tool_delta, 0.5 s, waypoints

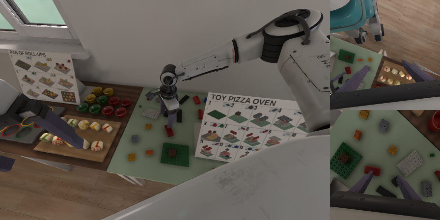R 6 483 347, -4 100 -3, -38 1 93, 88. L -271 249 85, 0 100 0, -94 0 -34, 128. Base. Head -20 50. Camera 533, 0 77 64, 100 0 0

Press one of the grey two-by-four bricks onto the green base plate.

R480589494496503566500 L500500500 B500500500 E500500
